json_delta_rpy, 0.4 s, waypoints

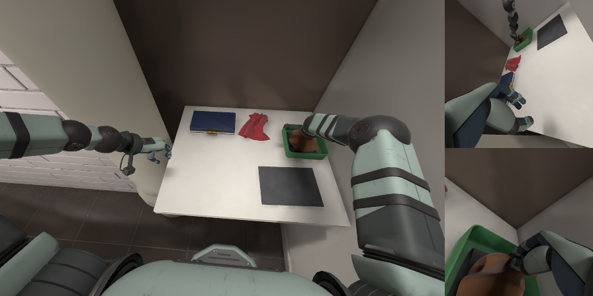R 697 -339 61, 23 -12 -97, 85 -46 26, 0, tips 12 32 105, 19 41 105, 5 43 106, -8 36 47. L 431 246 153, 0 0 -100, -69 72 0, 24, tips 13 -21 104, 20 -58 106, 5 -58 106, -8 -33 56. Base. Head 5 54. Camera 128 7 670, 58 5 -81, 8 -100 0

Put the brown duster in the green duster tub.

{"right": {"position": {"x": -1.6, "y": 1.1, "z": -9.4}, "rotation": {"roll": -0.1, "pitch": 0.1, "yaw": 3.7}, "thumb": {"thumb_x": 5.3, "thumb_y": 32.9, "thumb_z": -18.6}, "index": {"index_x": -3.7, "index_y": -14.3, "index_z": -7.5}, "middle": {"middle_x": -1.3, "middle_y": -16.0, "middle_z": -10.2}, "ring": {"ring_x": 0.0, "ring_y": -0.8, "ring_z": 0.7}}, "left": {"position": {"x": 0.0, "y": 0.0, "z": -0.1}, "thumb": {"thumb_x": 0.0, "thumb_y": 0.6, "thumb_z": 0.0}, "index": {"index_x": -0.4, "index_y": -0.7, "index_z": -0.6}, "middle": {"middle_x": 0.3, "middle_y": -0.4, "middle_z": -0.2}, "ring": {"ring_x": 0.0, "ring_y": 0.1, "ring_z": -0.4}}, "base": {"forward": 0.0, "left": 0.2, "turn_left": 0.0}}
